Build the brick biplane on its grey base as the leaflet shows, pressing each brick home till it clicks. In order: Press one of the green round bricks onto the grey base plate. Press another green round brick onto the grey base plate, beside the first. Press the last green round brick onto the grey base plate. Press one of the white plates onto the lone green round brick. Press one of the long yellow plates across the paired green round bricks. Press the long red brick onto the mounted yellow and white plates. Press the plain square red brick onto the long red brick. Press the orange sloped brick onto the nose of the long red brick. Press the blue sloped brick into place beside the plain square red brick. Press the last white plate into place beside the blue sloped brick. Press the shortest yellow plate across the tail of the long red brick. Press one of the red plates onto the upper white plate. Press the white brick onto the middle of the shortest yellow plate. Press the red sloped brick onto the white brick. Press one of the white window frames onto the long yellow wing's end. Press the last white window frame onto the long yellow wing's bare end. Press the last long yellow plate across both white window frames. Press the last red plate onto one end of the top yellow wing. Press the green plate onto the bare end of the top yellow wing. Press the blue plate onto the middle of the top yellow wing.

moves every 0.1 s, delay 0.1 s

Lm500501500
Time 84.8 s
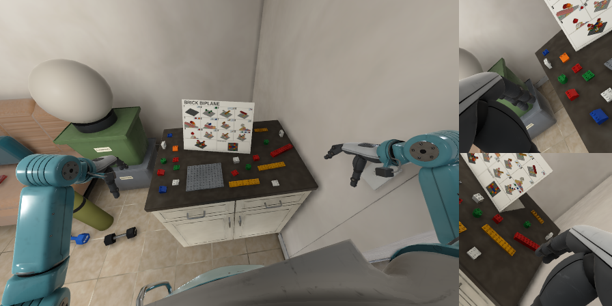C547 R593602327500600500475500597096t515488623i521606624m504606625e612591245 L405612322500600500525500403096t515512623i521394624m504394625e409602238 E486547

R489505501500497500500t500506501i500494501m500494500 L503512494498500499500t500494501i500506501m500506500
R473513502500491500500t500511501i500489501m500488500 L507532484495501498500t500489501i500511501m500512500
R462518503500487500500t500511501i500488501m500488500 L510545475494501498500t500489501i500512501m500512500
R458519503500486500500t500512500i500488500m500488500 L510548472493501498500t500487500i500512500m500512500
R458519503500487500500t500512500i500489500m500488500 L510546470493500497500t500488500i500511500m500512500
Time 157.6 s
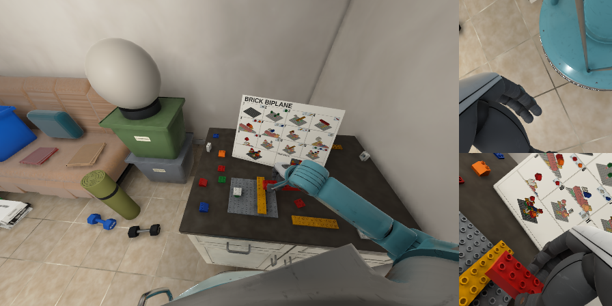C547 R542626328500600500503500600025t515527624i521567625m504568625e601597264 L439735186511572432521431430052t515487624i521420625m504420625e439611197 E486547

R448501494500504500500t504536485i498476491m500487495e449519517
R459508496500503500500
R473515497500503500500
R487513498
Rt504534486i500477492
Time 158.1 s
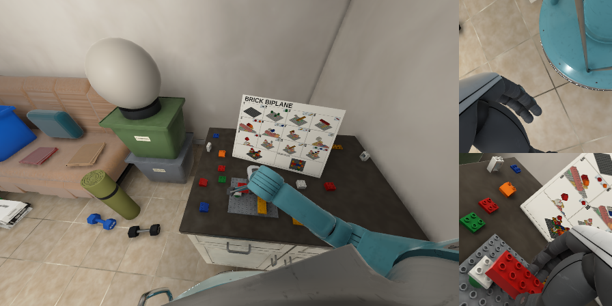C547 R518630325500600500510500599025t515527624i520567625m504567625e577607269 L439734185511572432521431430052t515487624i521420625m504420625e440611196 E486547

Ri500478492m500488495
Rt504533487
hold
hold
R501500500t503532488i498479493m501489496
hold
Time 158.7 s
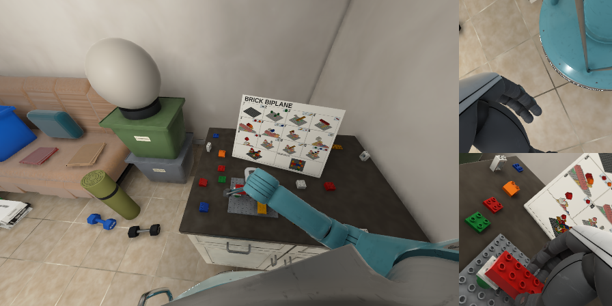C547 R518630325500600500510500599026t515527624i522567625m504567625e578607269 L439734186511572432521431430052t515487624i521420625m504420625e440611196 E486547

hold
hold
R497500501500499500500t503531488
R494501502
hold
R498502501
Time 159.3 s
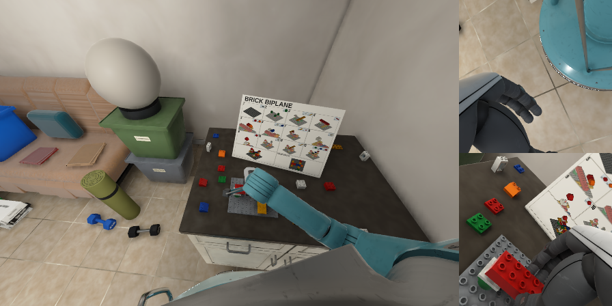C547 R517631326500600500509500600026t515527624i521567625m504567625e576607270 L439734186511572432521431430052t515487624i521420625m504420625e440611196 E486547

R500503500
R500504500
R500503500
hold
hold
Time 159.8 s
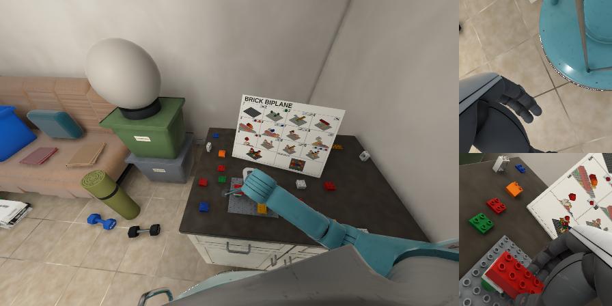C547 R516632326500600500509500600026t515527624i521567625m504567625e576607269 L439734186511572432521431430052t515487624i521420625m504420625e440611196 E486547

R500505500
R500508500
R500510500
R501513500
R501515500t504533487i499478492m500489496
R501516500499500499500t504535486
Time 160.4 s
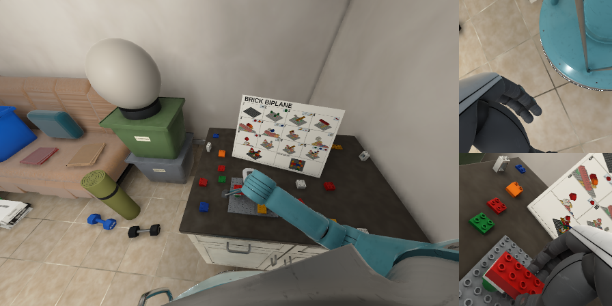C547 R516633326499600501509499600025t515526624i521566625m504567624e577607269 L439734186511573432521431430052t515487624i521420625m504420625e440611197 E486547

R501516499t504537484i500477491m500489496
Rt505539483i500476491m501488496
hold
hold
R501515499
hold
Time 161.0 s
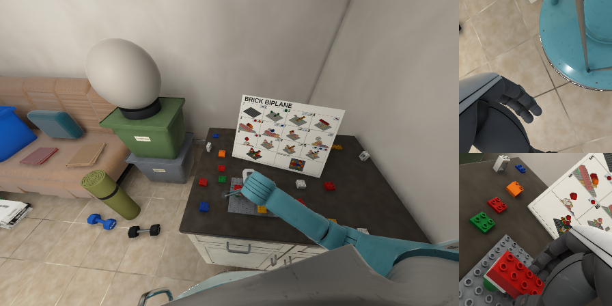C547 R516634327499600502509498600025t514526624i519566625m504566624e577607269 L439735186511573432521431430052t515487624i521420625m504420625e440611197 E486547

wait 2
R501507500499500499500t502521494i501488497m500494499
R501501500500500500500t500501500i500499500m500499500
R500500500t500499500i500501500m500501500
R500500500t500499500i499501500m500502500
R500493499t500499500i500502500
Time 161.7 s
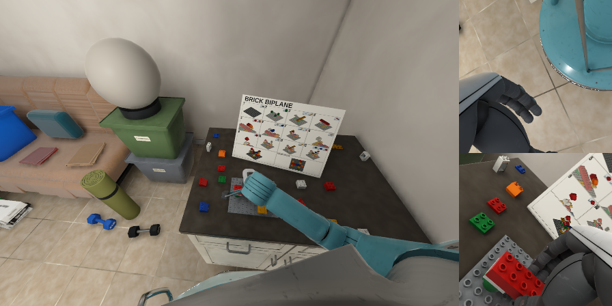C547 R516633326499600502509498600029t514523624i520567625m504567624e577607268 L439734185511572432521431430052t515487624i521420625m504420625e440611196 E486547

R503484500t500498500i500502500m500503500
R515480502t500491499i500510500m500509500e511494507
R529482503500499500500t500489499i501512500m500512500
R542489505500498500500t501492500i501509500m500509501
R550496505499498500500i501504500
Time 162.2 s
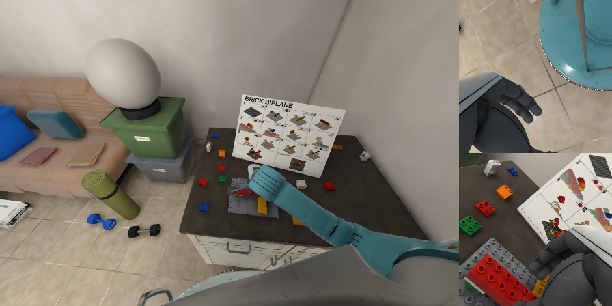C547 R525625327499600502508498600048t514515624i520578625m504578625e586604269 L439734185511572432521431430052t515487624i521420625m504420625e440611196 E486547

R553499505
R553500505500499500500
R553501506500498499500e549468483
R553501506500498499500
R553500505
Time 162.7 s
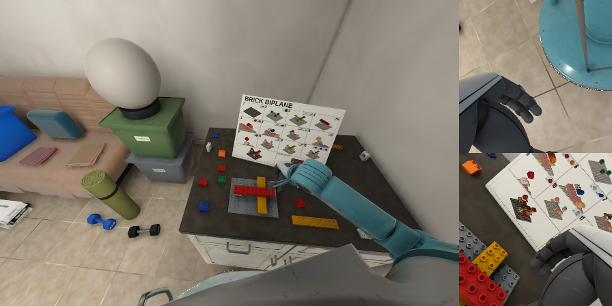C547 R552625330500600501505499600052t515513624i521580625m504580625e611589260 L439734186511572432521431430052t515487624i521420625m504420625e440611196 E486547

R553500505499499500500
R553500505499498500500
R553500506500498500500
R553500506500498499500
R553500506
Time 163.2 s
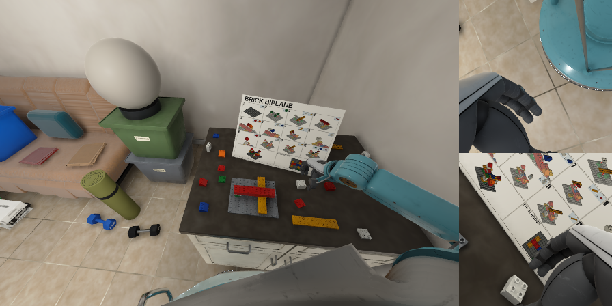C547 R578625332499600500502500600052t515513624i521580625m504580625e625573251 L439734185511572432521431430052t515487624i521420625m504420625e440611196 E486547

R553501506500499499500
R551504505500499500500
R542515504500499500500
R529525502500499499500
R515520501500499499500
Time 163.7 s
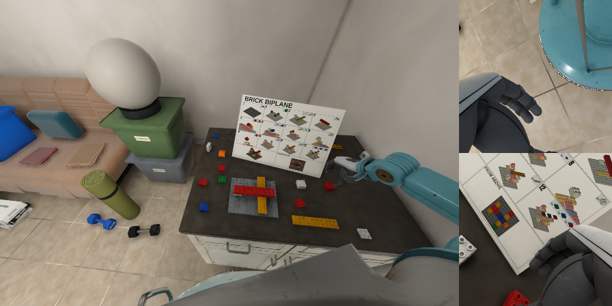C547 R604628335499600500499500600052t515513624i521580625m504580625e628565244 L439734186511572432521431430052t515487624i521420625m504420625e439611196 E486547

hold
hold
R500500500
R500502500t500504500i501498500m500497500
R499509500t500510500i501492500m500491500
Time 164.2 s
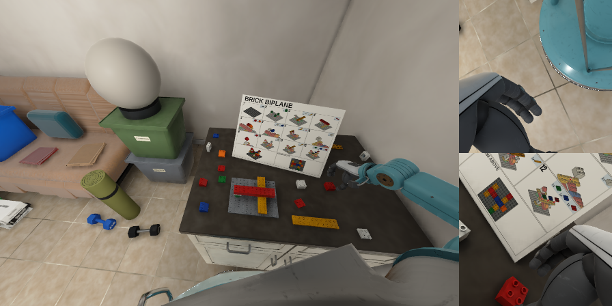C547 R608633336500600500498500600052t515513624i521580625m504580625e628566244 L439734186511572432521431430052t515487624i521420625m504420625e440611196 E486547

R499517500t500513500i500488500m500488500
R499519500t500512500i500488500m500488500
R500517500t500510500i500490500m500495500
R500510500t500503500i500496500m500495500
R500505499t501506498i500497499m500497499
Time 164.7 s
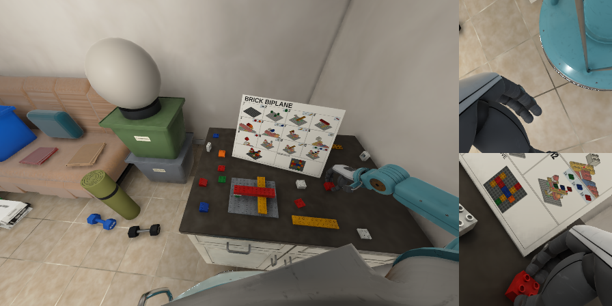C547 R607640336500600500498500600028t515524625i521567626m504568626e627569245 L439734186511572432521431430052t515487624i521420625m504420625e440611196 E486547

Rt501508498i499496499
Rt501511497i500493498m500495498
Rt501512498
Rt501513497i500492498
hold
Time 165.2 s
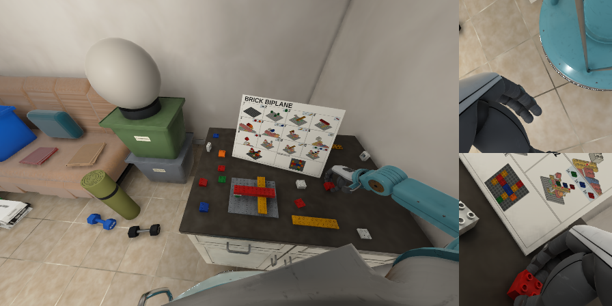C547 R607640336500600500498500600027t515525624i521567625m504567625e627569245 L439734186511572432521431430052t515487624i521420625m504420625e440611196 E486547

Rt501515497i499491498m500494499
R500499499
R500488499t501517496i499489497m500493498
R497475499500501500500
R487465498500502500500t502519495i500488497m501492497e504490497
R475462496500502500500
R464468495500502500500t502521494i500487496
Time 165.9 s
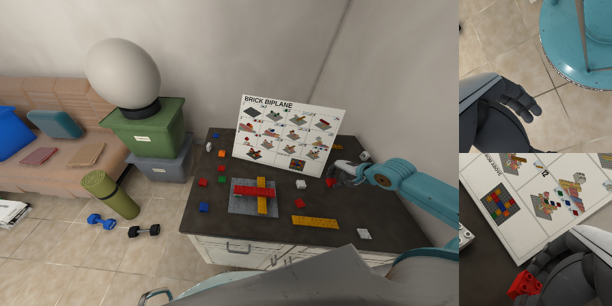C547 R602627335500600500500500600027t515525625i521566625m504566626e628566243 L439734186511572432521431430052t515487624i521420625m504420625e440611196 E486547

R456477494500502500500
R451487494500502500500t502523493i499486496m500491497
R449495493499502500500
R448499492t502525492i499485495
R449501492500502500500
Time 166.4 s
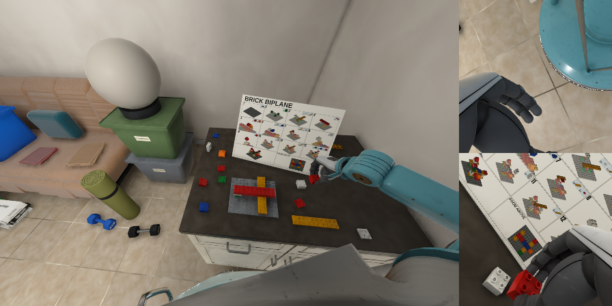C547 R579621331501600500504500600026t515525624i521566625m504566626e627569250 L439734186511572432521431430052t515487624i521420625m504420625e440611196 E486547

R449501493t502527491i499483494m500490496
R448500493500502501500
R447500492t503529490i499482494m500489496
R448500492500501501500
R448500492500502501500t503531489i499481494
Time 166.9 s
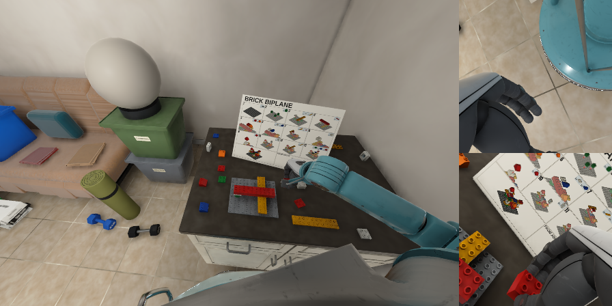C547 R552621327500600500507500600026t515526624i521566625m504566626e614585263 L439734186511572432521431430052t515487624i521420625m504420625e440611196 E486547

R450502493t503531488i500480493m501489496
R461509495499501500500t503532488m501488496
R474515496t503533487i500479492m501488495
R488512498
R496505499t503531488
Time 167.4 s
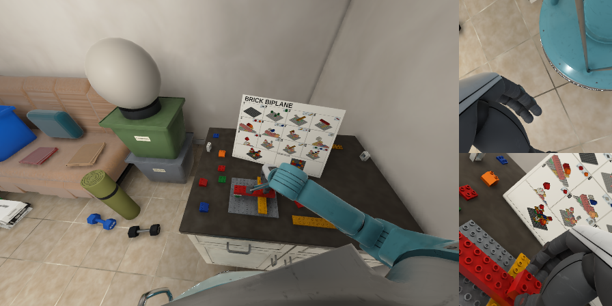C547 R532625324500600500510500600026t515526624i522566625m504567626e593600270 L439734185511572432521431430052t515487624i521420625m504420625e440611196 E486547

R500501500500501500500t503530489i498481493
Rt503529490i498482494m500489496
Rt503528490
hold
R500503500500499500500
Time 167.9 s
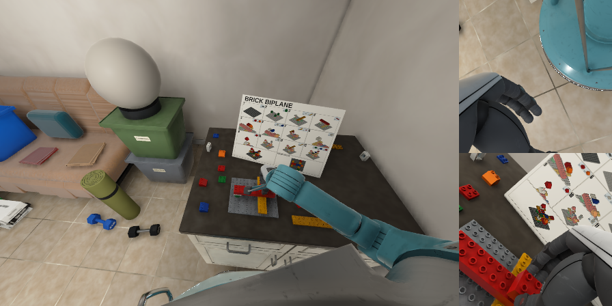C547 R532625324500600500511500599026t515526624i521566625m504566626e592601270 L439734186511572432521431430052t515487624i521420625m504420625e440611196 E486547

R500506501
R501505501t503527491i499483494m500490496
hold
R501502500
hold
Rt503528490i500482494
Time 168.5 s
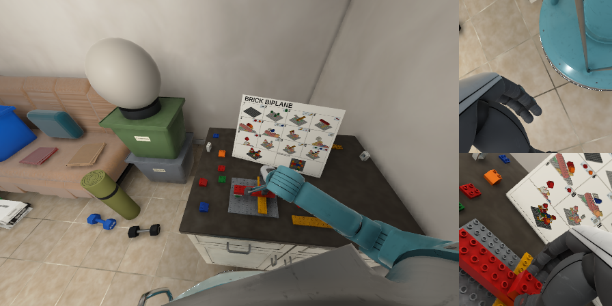C547 R532627324500600500510500600026t515526624i521566625m504566625e593601269 L439734186511572432521431430052t515487624i521420625m504420625e440611196 E486547

R501505500
R500507500500500500500
R500510500t503531489i499481493m501489496
R501511500t503533488i499480493
R501512500
R500514500t504534487i499479493m500488496
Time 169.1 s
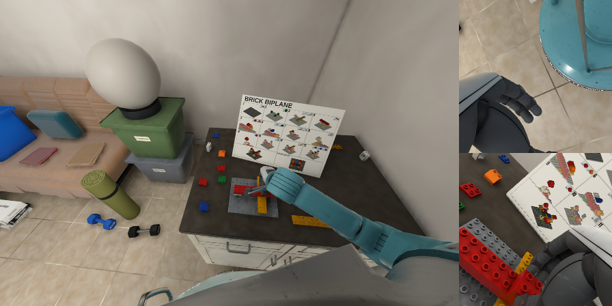C547 R532628325500600501510499600026t515525624i521565625m504566625e593601269 L439734186511572432521431430052t515487624i521420625m504420625e440611196 E486547

R500514500i498479492
Rt504535486e504498498
Rt504536486i499478492m501488496
Rt505538485i500478492
R501511499t503530490i500483494m501490497
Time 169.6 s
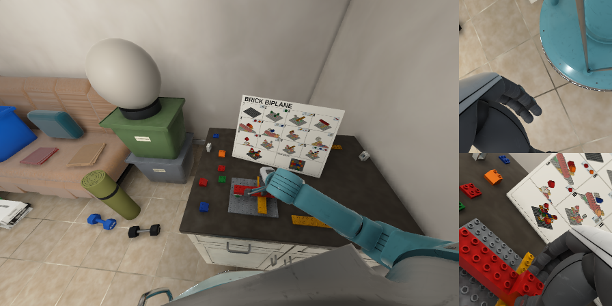C547 R532629325499600501510499600025t514524624i520564624m504565625e594600269 L439735186511573432521432430052t515487624i521420625m504420625e440611197 E486547

R500506499500499500500t500511498i499494499m500497499
R500501500t499500500i499501500m499500500
R500501500t499499500i499501500m499501500
R500500500500500500500t500499500i499502500m499502500
R500492499t500499500i499502500m500503500
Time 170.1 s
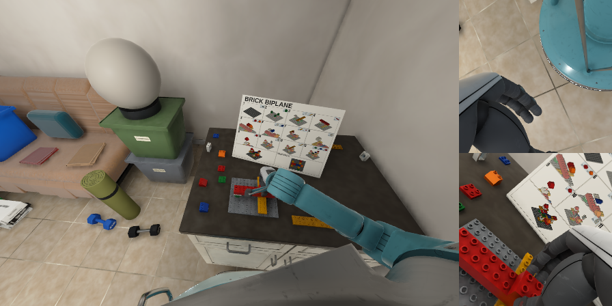C547 R532628325499600501509499600030t515522625i521566625m503566625e594600269 L439735186511572432521431430052t515487624i521420625m504420625e439611197 E486547

R499484501500499500500t500496500i499506500m500507500
R493480509500493498500t500490499i500513500m501512500
R488482516500486496500t500492499i501512500m501511500
R483489523500483495500t501495500
R480496527500482496500m500503500
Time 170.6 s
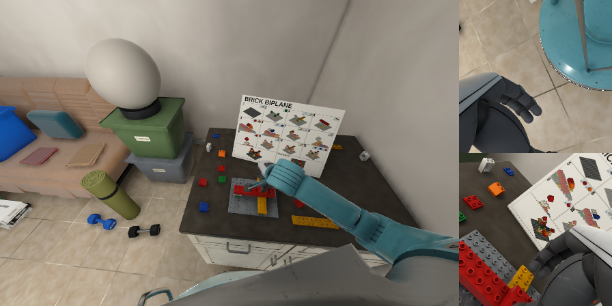C547 R528621329503600502496498600050t514514624i520579625m504578625e591598277 L439735186511572432521431430052t515487624i521420625m504420625e439611197 E486547

R479499528500481496500
R479500528501481495500
R479500528502481496500
R479500528502481496500
R479500528502481496500
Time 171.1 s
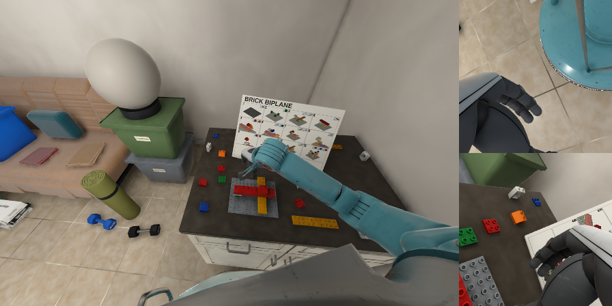C547 R519620343510599505465499594052t515513624i521580625m504580625e585595287 L439735186511572432521431430052t515487624i521420625m504420625e439611197 E486547

R479500528502481496500
R480500528503481496500
R480500527503481497500
R479500527504481497500
R479500527504482497500
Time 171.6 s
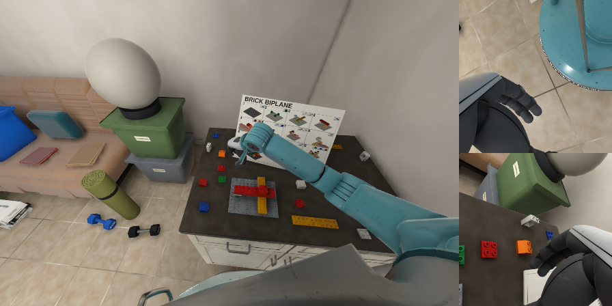C547 R507620359515598514433500574052t515513624i521580625m504580625e576588299 L439735186511572432521431430052t515487624i521420625m504420625e439611197 E486547

R480500527504482497500
R480501527504481497500
R481503527504481497500
R481507527504481498500
R483514524505481499500
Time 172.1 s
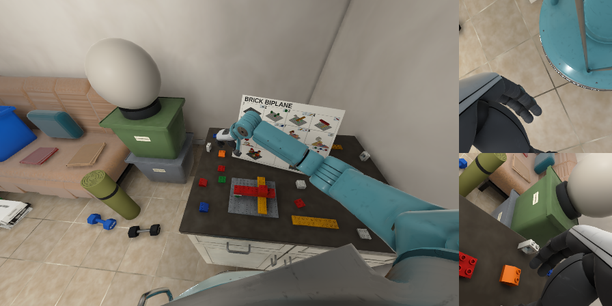C547 R496621374514596525412500547052t515513624i521580625m504580625e565580307 L439735186511572432521431430052t515487624i521420625m504420625e439611197 E486547

R485520521505481499500
R490527515505482498500
R494529509505484498500
R498520504503490499500
hold
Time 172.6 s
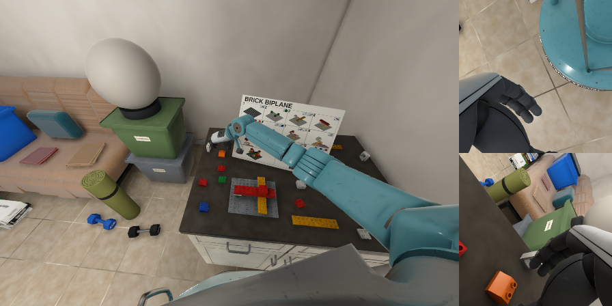C547 R490633383507593536402500517052t515513624i521580625m504580625e555578309 L439735186511572432521431430052t515487624i521420625m504420625e440611197 E486547

hold
hold
R501510499t500504500i500497500m500498500
R501519499t500509500i500492500m500492500
R500521499500499500500t500513500i500488500m500488500
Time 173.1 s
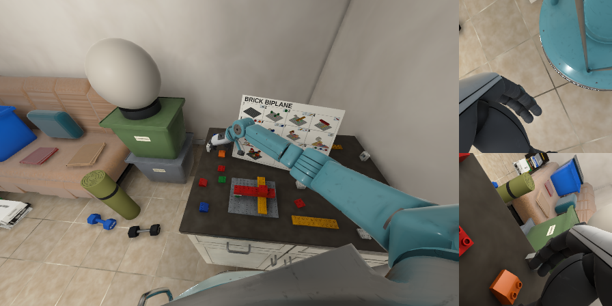C547 R490635383506593537401500516051t515514624i521580625m504580625e554579309 L439735186511572432521431430052t515487624i521420625m504420625e439611197 E486547

R500516500t500512500i500489500m500488500
R499510500t500510500i500490500m500490500
R500504500t500508498i500495499m500498499
Rt502523492i500487496m500495497
Rt504537484i499479492m501490495
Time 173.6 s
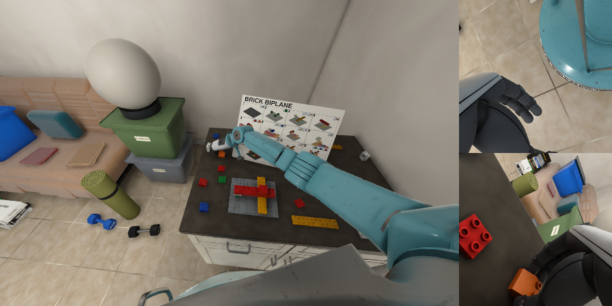C547 R489642383506593537401500515028t515524625i521567625m504567626e551580308 L439735186511572432521431430052t515487624i521420625m504420625e439611197 E486547

Rt505537483i499477491m501488495
Rt505537483i499475490m501486495
Ri500474490
hold
R500498500m500486495
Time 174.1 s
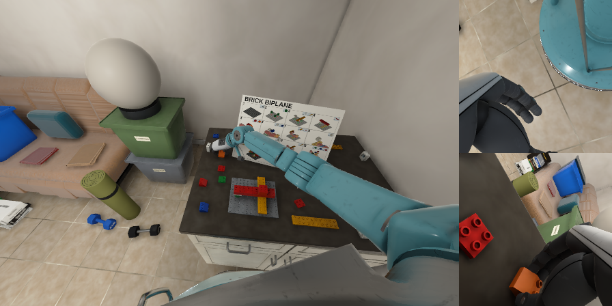C547 R490642383506593537401500515025t515528624i521568625m504568624e551580308 L439735186511572432521431430052t515487624i521420625m504420625e439611197 E486547

R501488499500495500500
R503475498500490500500
R507466494500485500500
R511466488500482500500t504536485i497476491
R516470483500481500500
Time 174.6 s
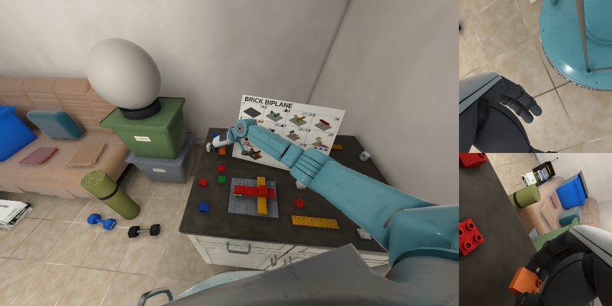C547 R491631381500593537400500499025t515528624i523567625m504568625e559578309 L439735186511572432521431430052t515487624i521420625m504420625e439611197 E486547

R520475479500481500500
R523482475499480500500e533497498
R525487473499480500500
R526492472499480500500
R526496471500480500500
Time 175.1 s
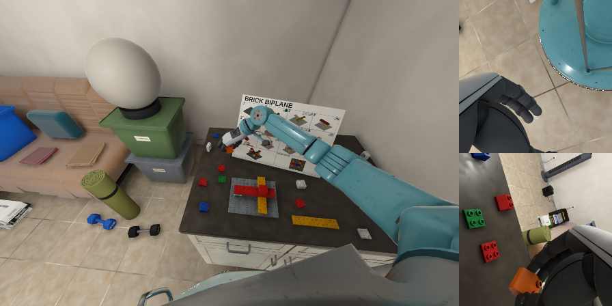C547 R502620368487593535407500464025t515527624i521567625m504568625e575576308 L439734186511572432521431430052t515487624i521420625m504420625e440611195 E486547

R526500471499480500500t505535485
R527501471499480500500
R527501471499481500500
R526500471499481500500
R526500471500480500500
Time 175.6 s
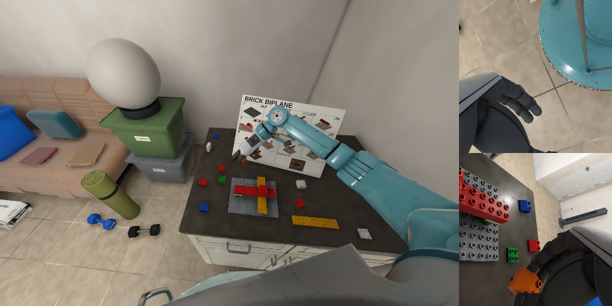C547 R516620353475593528425500434025t516527624i521567625m504567625e588577302 L439734185511572432521431430052t515487624i521420625m504420625e440611195 E486547

R526501471500480500500
R526501472499481500500m500488495
R526501472499481500500
R526500472499480499500
R526500472499480499500
